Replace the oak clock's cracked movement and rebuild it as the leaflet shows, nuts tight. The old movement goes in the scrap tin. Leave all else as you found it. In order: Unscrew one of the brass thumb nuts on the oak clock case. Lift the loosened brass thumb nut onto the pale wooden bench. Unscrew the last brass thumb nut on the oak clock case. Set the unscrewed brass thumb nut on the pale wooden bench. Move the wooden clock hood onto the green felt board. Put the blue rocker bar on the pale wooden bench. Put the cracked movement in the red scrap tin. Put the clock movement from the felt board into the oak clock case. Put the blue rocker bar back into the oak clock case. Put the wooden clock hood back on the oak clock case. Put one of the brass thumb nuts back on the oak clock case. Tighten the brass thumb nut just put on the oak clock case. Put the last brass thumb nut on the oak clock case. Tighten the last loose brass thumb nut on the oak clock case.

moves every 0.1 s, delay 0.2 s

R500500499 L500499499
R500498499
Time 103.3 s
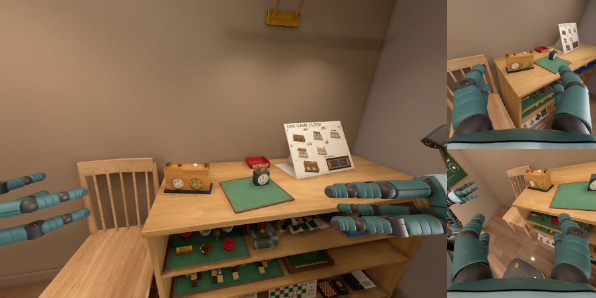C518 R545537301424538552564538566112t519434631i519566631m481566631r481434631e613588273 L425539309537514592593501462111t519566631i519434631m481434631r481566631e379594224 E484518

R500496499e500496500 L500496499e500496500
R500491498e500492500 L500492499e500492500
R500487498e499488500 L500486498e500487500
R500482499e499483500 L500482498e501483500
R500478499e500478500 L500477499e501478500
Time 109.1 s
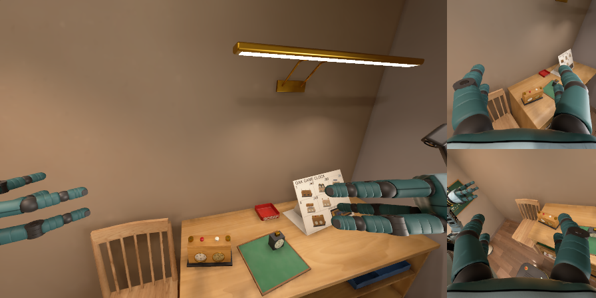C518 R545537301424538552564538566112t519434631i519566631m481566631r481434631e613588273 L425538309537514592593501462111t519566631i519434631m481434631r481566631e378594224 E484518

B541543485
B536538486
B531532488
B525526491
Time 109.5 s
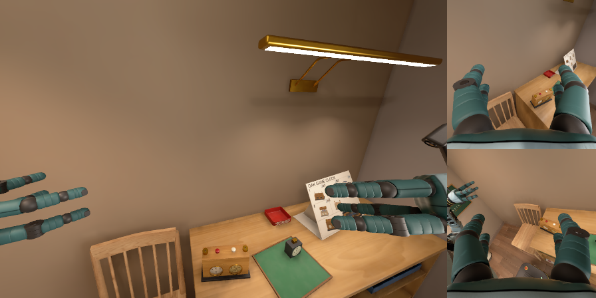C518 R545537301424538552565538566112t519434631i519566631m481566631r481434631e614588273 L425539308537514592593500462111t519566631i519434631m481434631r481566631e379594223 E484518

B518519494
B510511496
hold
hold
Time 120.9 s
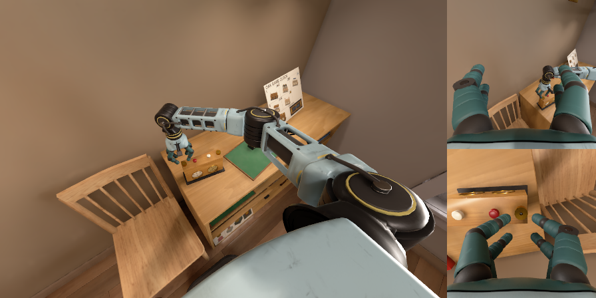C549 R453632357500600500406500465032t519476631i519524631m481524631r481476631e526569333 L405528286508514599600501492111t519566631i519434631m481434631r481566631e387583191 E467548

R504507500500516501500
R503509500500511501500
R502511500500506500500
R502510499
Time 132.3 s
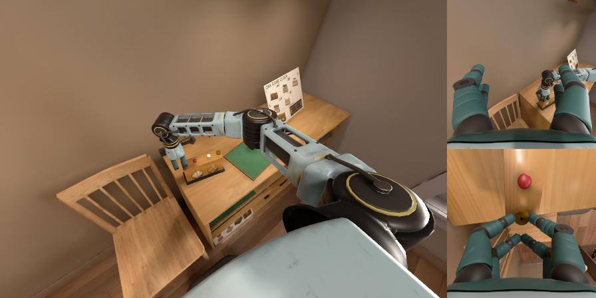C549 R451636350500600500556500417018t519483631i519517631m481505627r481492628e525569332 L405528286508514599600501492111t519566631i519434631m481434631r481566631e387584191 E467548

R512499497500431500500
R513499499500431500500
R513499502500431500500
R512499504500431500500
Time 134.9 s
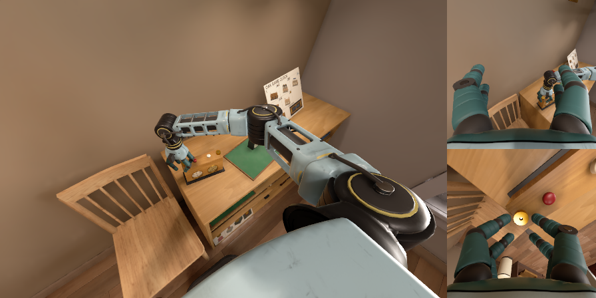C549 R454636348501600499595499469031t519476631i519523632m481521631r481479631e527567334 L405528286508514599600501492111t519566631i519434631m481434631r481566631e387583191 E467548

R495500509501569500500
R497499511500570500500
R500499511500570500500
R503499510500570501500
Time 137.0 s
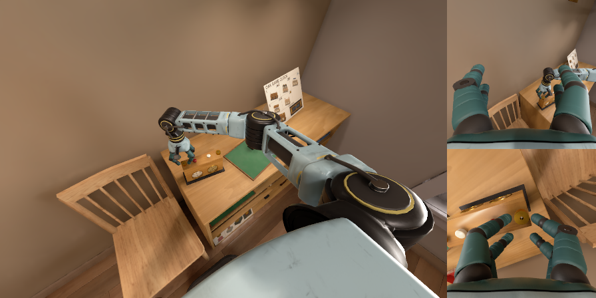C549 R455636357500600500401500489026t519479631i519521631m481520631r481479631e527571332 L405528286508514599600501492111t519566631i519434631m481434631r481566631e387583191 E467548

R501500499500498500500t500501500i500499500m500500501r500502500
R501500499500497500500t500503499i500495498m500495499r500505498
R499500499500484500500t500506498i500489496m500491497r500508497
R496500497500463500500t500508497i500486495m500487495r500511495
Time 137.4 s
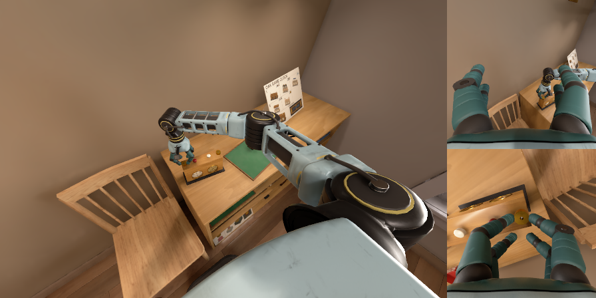C549 R455636357500600500401500487021t519482631i519519632m481516631r481484631e526571332 L405528286508514599600501492111t519566631i519434631m481434631r481566631e387583191 E467548

R493499495500444500500m500490496
R492499493500434500500t500509497i500485495m500493497r500507497
R493499492500431500500
R495499490500430500500r500504499
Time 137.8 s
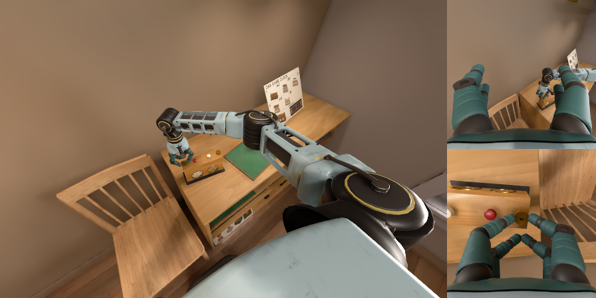C549 R453636356500600500417500445019t519483631i519518631m481506628r481493628e525570332 L405528286508514599600501492111t519566631i519434631m481434631r481566631e387583191 E467548

R498499489500431501500
R500499488500431501500
R503499488500431500500
R505499489501430500500
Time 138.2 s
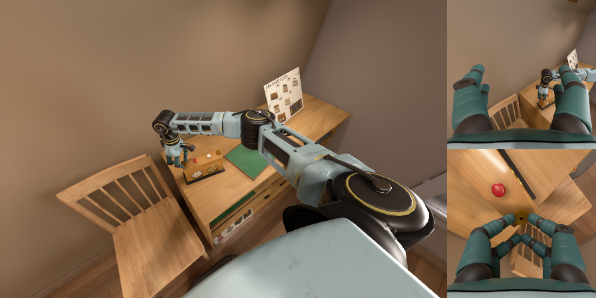C549 R451636353500600499485499401018t519483631i519517631m481506628r481493628e523569332 L405528286508514599600501492111t519566631i519434631m481434631r481566631e387583191 E467548

R507499490500430500500
R509499491500430500500
R511499493500431500500
R512499495500431500500
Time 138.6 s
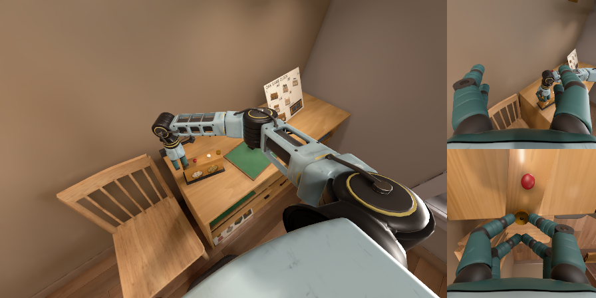C548 R452636350500600500563500422018t519483631i519517631m481506628r481493628e525568333 L405528286508514599600501492111t519566631i519434631m481434631r481566631e387583191 E467548

R513499497500431500500
R513500499500430500500
R513500502500430500500
R512499504500430500500
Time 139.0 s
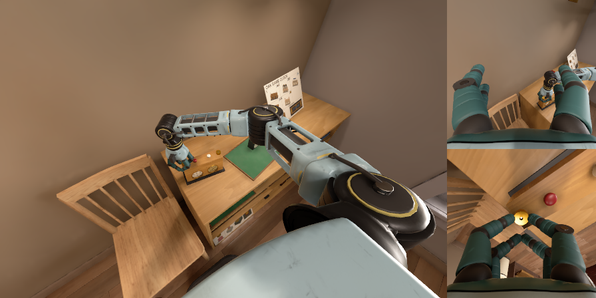C548 R455636348500600500600500494018t518483631i519517631m481506628r481493628e528567334 L405528286508514599600501492111t519566631i519434631m481434631r481566631e387583191 E467548

R511499506500431500500
R510499508500431500500
R507499507500443500500
R505499505500465500500
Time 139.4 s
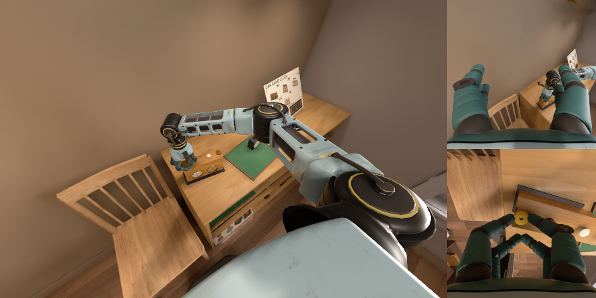C548 R459636349500600500571500570018t519483631i519517631m481506628r481493628e532566335 L405528286508514599600501492111t519566631i519434631m481434631r481566631e387583191 E467548

hold
hold
hold
hold
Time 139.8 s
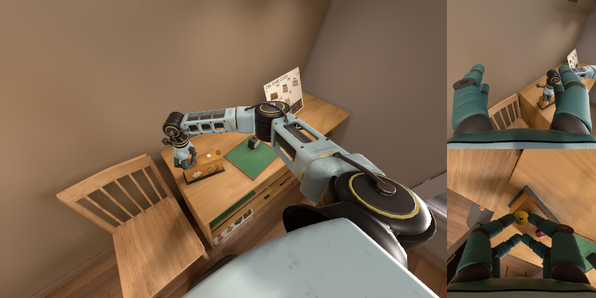C549 R460636351500600500537500593018t519483631i519517631m481506628r481493628e533565335 L405528286508514599600501492111t519566631i519434631m481434631r481566631e387583191 E467548

R501499499500502500500t500504499i500493498m500498499r500502499
R501499499500507500500t500501500i500501500m500501500r500501500
R499499496500526500500t500498500i500502500m500502500r500498500
R497499493500547500500t500496500i500504500m500504500r500495500
R494499492501562500500t500494499i500506499m500510501r500489501
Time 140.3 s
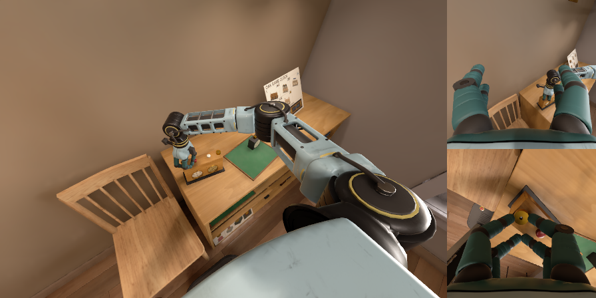C549 R460636351500600500539500592019t519482631i519518631m481507628r481493628e533565335 L405528286508514599600501492111t519566631i519434631m481434631r481566631e387583191 E467548

R492499493500568500500t500494500i500505500m500512502r500488502e491500498
R491499494500569501500t500498500i500502500m500511503r500489503
R490499496500570501500m500508502
R490499499500570500500t500502500r500496501
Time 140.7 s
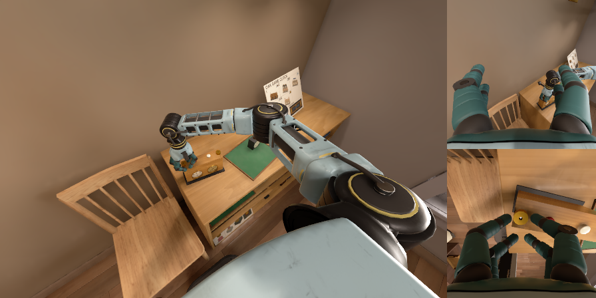C549 R458636348501600500586499551030t519476631i519523631m481514629r481485629e531566335 L405528286508514599600501492111t519566631i519434631m481434631r481566631e387583191 E467548

R490500501500570500500t500501500m500503501r500497501
R491500504500569500500r500498500
R492500505500569500500
R494499508500570500500
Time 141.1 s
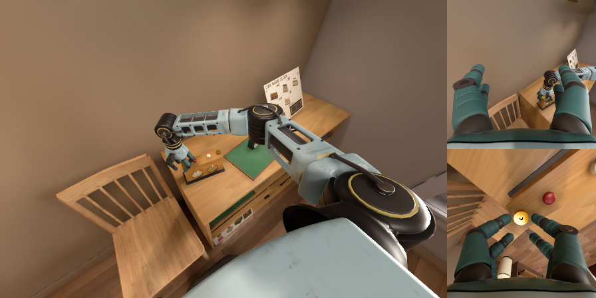C549 R454635348500600499598500480030t519477631i519523631m481521631r481479631e527567334 L405528286508514599600501492111t519566631i519434631m481434631r481566631e386583191 E467548

R495499509500570500500
R497499510501570500500
R500499510501569500500
R502500510501569500500
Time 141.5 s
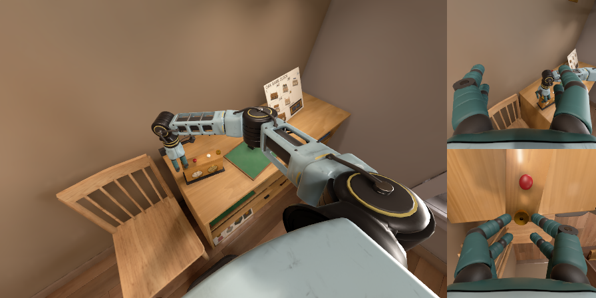C549 R451635351500600499541499409030t519477631i519523631m481523631r481477631e524568332 L405528286508514599600501492111t519566631i519434631m481434631r481566631e387583191 E467548

R505500510500569501500
R507499509500570501500
R509499509500570501500
R510499507500570500500
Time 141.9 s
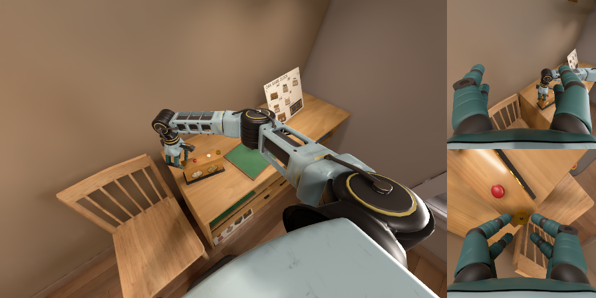C549 R451635354500600500461500408030t519477631i519523631m481523631r481477631e523569332 L405528286508514599600501492111t519566631i519434631m481434631r481566631e387583191 E467548

R510500504500566500500
R508500502500546500500
R505500501500524500500
R503499500
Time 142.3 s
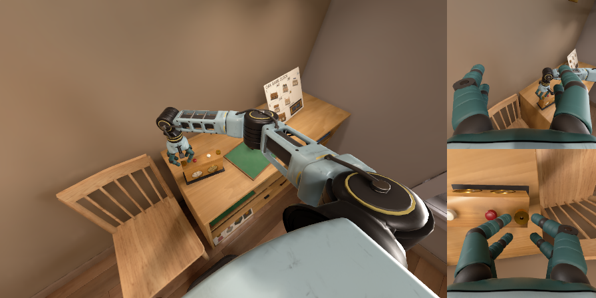C549 R454635357500600500406500467030t519477631i519523631m481523631r481477631e525570332 L405528286508514599600501492111t519566631i519434631m481434631r481566631e387583191 E467548

hold
hold
R501500499t500505500i500495500m500494500r500505500
R501501499500499500500
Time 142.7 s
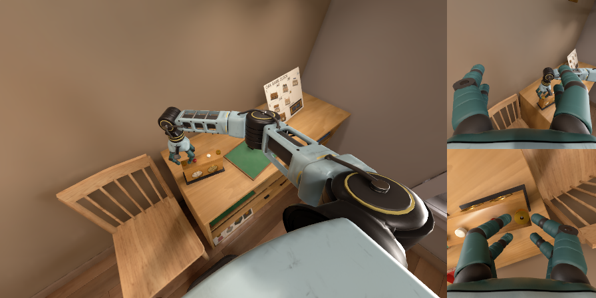C549 R455635357500600500401500488030t519477631i519523631m481523631r481477631e526570333 L405528286508514599600501492111t519566631i519434631m481434631r481566631e387583191 E467548

Ri500495500
R501501499500498500500t500505500i500495500m500495500r500505500
R501500499500497501500t500505500i500500499r500504500
R500500499500492501500t500501500i500497499m500498499r500501500
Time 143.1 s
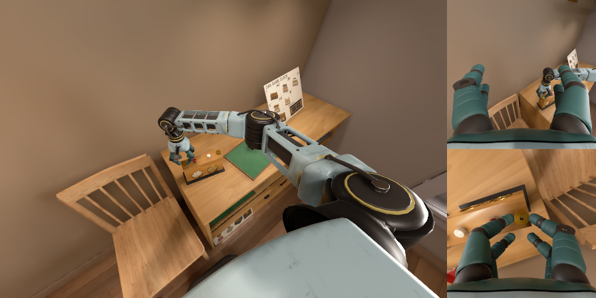C549 R455636357500600500401500487022t519481631i519519631m481517631r481481631e526570332 L405528286508514599600501492111t519566631i519434631m481434631r481566631e387583191 E467548

R497500499500474500500t500503498i500492497m500494497r500505498
R494500497500453500500t500506497i500486495m500490495r500509496
R492499494500438500500t500508497i500485495m500489496r500511496
R493499492501433500500
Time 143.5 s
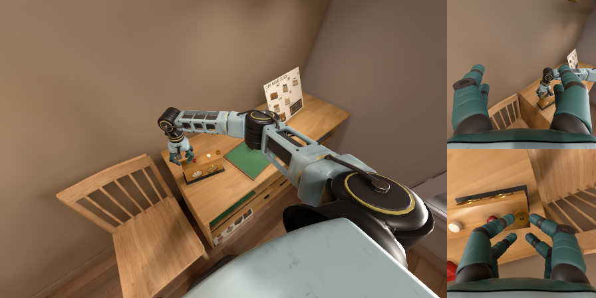C549 R454636357500600500405500469020t519483631i519519631m481513630r481485630e526570332 L405528286508514599600501492111t519566631i519434631m481434631r481566631e386583191 E467548

R495499491501431500500
R497499490500430500500
R499499489500430500500
R501499488500431500500
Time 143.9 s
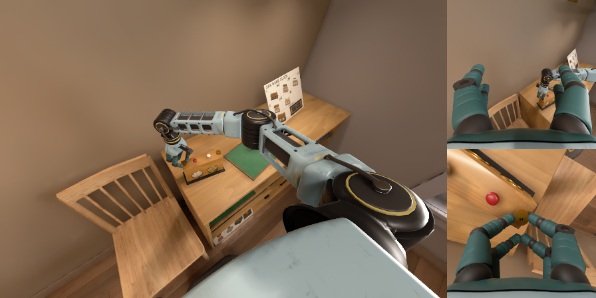C549 R451636354500600500456500410018t519483631i519517631m481506627r481492628e524569332 L405528286508514599600501492111t519566631i519434631m481434631r481566631e387583191 E467548

R503499489500431500500
R506499489500431500500
R508499490500430500500
R510499492500431500500
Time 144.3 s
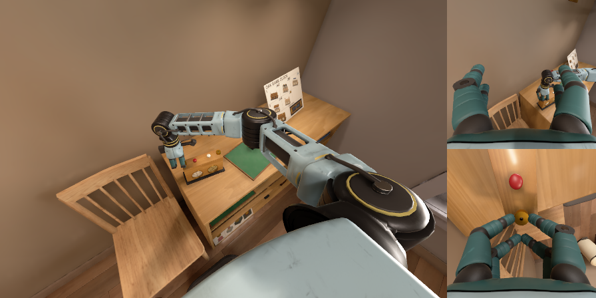C549 R451636351500600500537500407018t519483631i519517631m481506628r481492628e524568332 L405528286508514599600501492111t519566631i519434631m481434631r481566631e387583191 E467548

R511499494500431500500
R512499496500431500500
R513499498500430500500
R513499500500430500500
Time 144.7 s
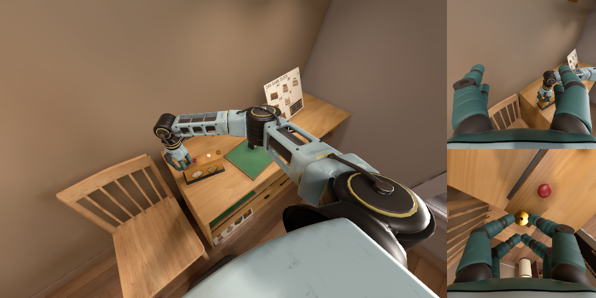C549 R454636348500600500593500464018t519483631i519517631m481506628r481492628e527567333 L405528286508514599600501492111t519566631i519434631m481434631r481566631e387583191 E467548

R512499503500431500500
R511499505500431499500
R510499507500431500500
R509499508500434500500
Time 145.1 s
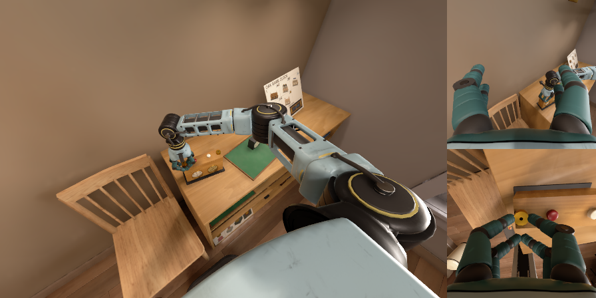C549 R457636348500600500589500545018t519483631i519517631m481506628r481492628e531566335 L405528286508514599600501492111t519566631i519434631m481434631r481566631e387583191 E467548

R506499506500454500500
R503499503500476500500
hold
hold
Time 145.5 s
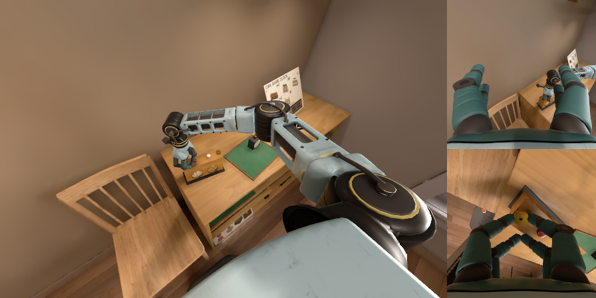C549 R460636351500600500540500592018t519482631i519517631m481506628r481492628e533565335 L405528286508514599600501492111t519566631i519434631m481434631r481566631e387583191 E467548

hold
R502499499500502500500t500507498i500491497m500498499r500502499
R501498498500507500500t500502499i500497499m500499500r500501500
R500498496500526500500t500499500i500501500m500501500r500499500
R497499493501547500500t500497500i500503500m500503500r500497500
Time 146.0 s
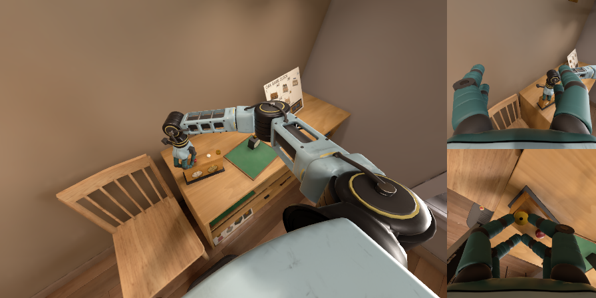C549 R460636351500600500537500593018t519482631i519517631m481506628r481492628e533565335 L405528286508514599600501492111t519566631i519434631m481434631r481566631e387583191 E467548

R494499492501562500500t500495500i500505500m500505500r500495500
R492499493500568500500t500494500i500506500m500512502r500490502e491502497
R491499495500569501500t500496500i500503500m500513503r500489503e491502497
R490500497500570501500t500499500m500511502r500490502e489501497
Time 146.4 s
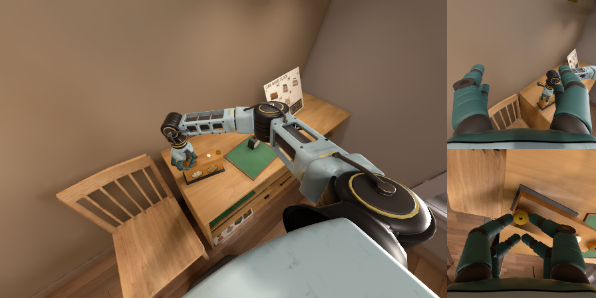C549 R458635349501600500574499567024t519479631i519520631m481508628r481490628e532566335 L405528286508514599600501492111t519566631i519434631m481434631r481566631e386583191 E467548

R490500499500570500500t500501500m500507502r500493502
R490499501500570500500m500504501r500496501
R491499503500570500500
R492499505500569500500
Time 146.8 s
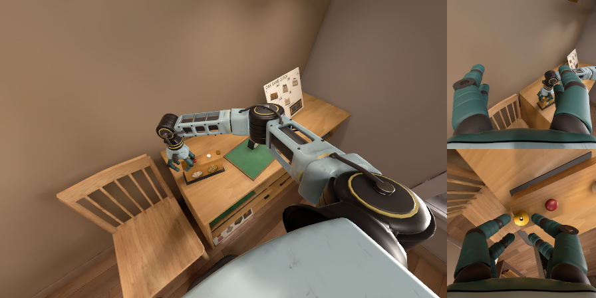C549 R455636348500600500600500490031t519476631i519523631m481520630r481479630e528566334 L405528286508514599600501492111t519566631i519434631m481434631r481566631e387583191 E467548

R494500507500569500500m500501500
R495500509501569500500
R498499510501570500500
R500499511501570501500
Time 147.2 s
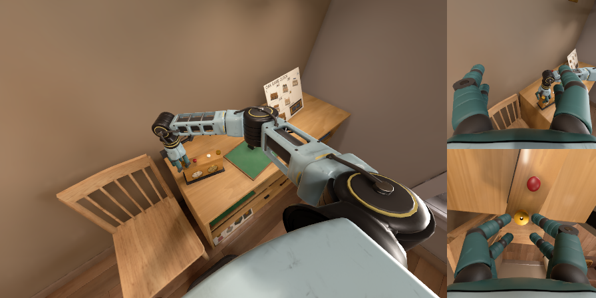C549 R451636350501600499560499420030t519477631i519523631m481522631r481477631e525568333 L405528286508514599600501492111t519566631i519434631m481434631r481566631e387583191 E467548

R502499511500570501500
R505499510500570501500
R506499509500569500500
R509500508500569500500
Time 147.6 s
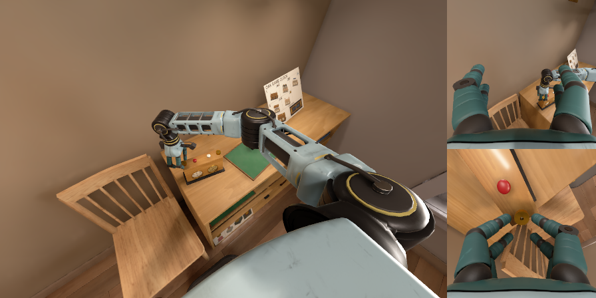C549 R451636354500600500480500402030t519477631i519523631m481523631r481477631e523569332 L405528286508514599600501492111t519566631i519434631m481434631r481566631e387583191 E467548

R510500506500569500500
R511499504500566501500
R508499502500547500500
hold
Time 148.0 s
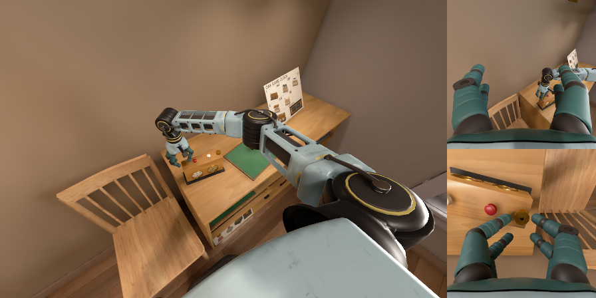C549 R453636356500600500414500449030t519477631i519523631m481523631r481477631e525570332 L405528286508514599600501492111t519566631i519434631m481434631r481566631e387583191 E467548

R502500500500508500500
hold
hold
R501500499500499500500t500505500i500495500m500496500r500505500
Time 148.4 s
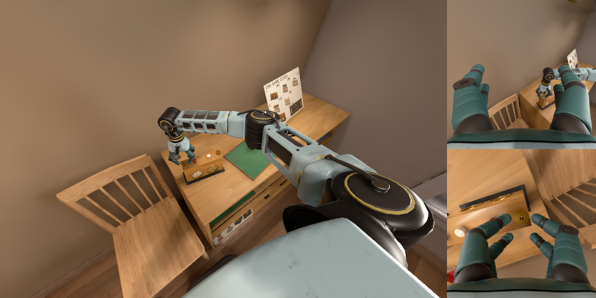C549 R454636357500600500401500487030t519477631i519523631m481523631r481477631e526570332 L405528286508514599600501492111t519566631i519434631m481434631r481566631e387583191 E467548

R502501499
R501501499500498500500t500505500m500496500r500505500
Rt500505500i500495500m500496500r500505500
R501500500500497500500t500505500i500501500m500496500r500504500
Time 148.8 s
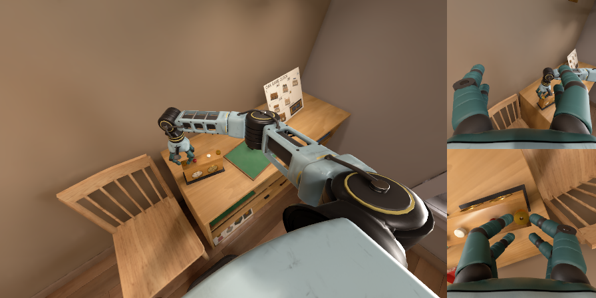C549 R455636357500600500401500487023t519481631i519520631m481520631r481481631e526570332 L405528286508514599600501492111t519566631i519434631m481434631r481566631e387583191 E467548

R500500500500493500500t500499500i500501500m500496500
R497500498500474500500t500503499i500495499m500497499r500503499
R493499496500453500500t500505498i500488497m500494498r500507497
R492499494500438500500t500509497i500484495m500490496r500512495
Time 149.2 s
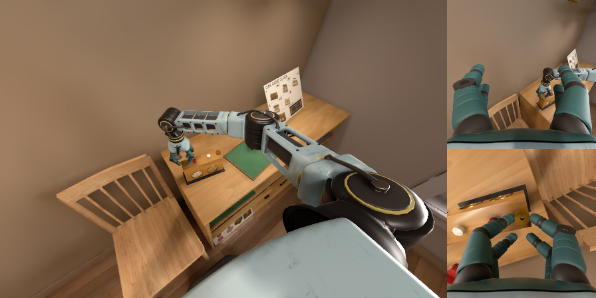C548 R454636357500600500401500483021t519483632i519520631m481516631r481485631e526570332 L405528286508514599600501492111t519566631i519434631m481434631r481566631e387583191 E467548

R493499493500432500500i500486495
R495499491500431500500t500510497i500486495m500492497
R497499490500431501500
R499499489500431500500m500497499
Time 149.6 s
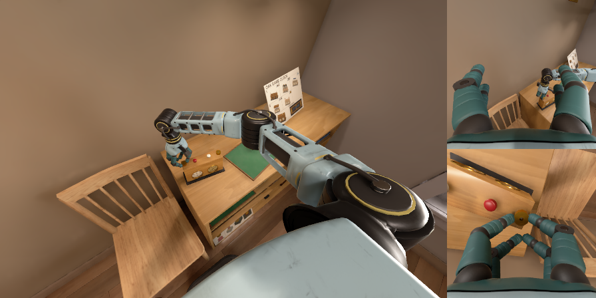C549 R452636355500600500438500421019t519483631i519517631m481508628r481494627e524570332 L405528286508514599600501492111t519566631i519434631m481434631r481566631e387583191 E467548

R501499489500431500500
R503499488500430500500
R506499489500430500500
R508499490500430500500
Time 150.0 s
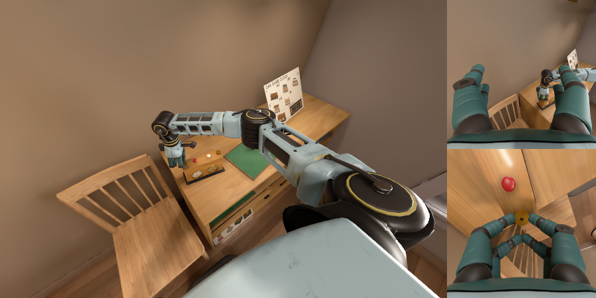C549 R451636352500600500517500401018t519483631i519518631m481508628r481494627e523569332 L405528286508514599600501492111t519566631i519434631m481434631r481566631e387583191 E467548

R509499492500431500500
R511499494500431500500
R512499495500431500500
R513499498500431500500
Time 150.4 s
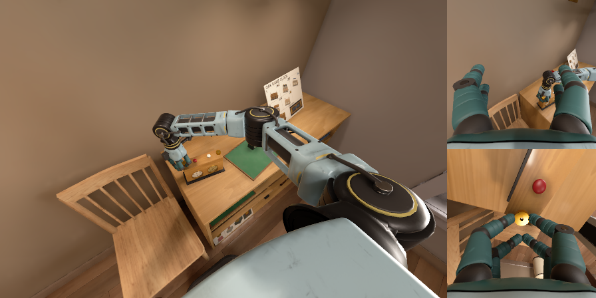C549 R453636349500600500584500446018t519483631i519518631m481508628r481494627e526568333 L405528286508514599600501492111t519566631i519434631m481434631r481566631e387583191 E467548

R513499500500431500500
R513499503500431500500
R512499505500431499500
R511499507500430499500
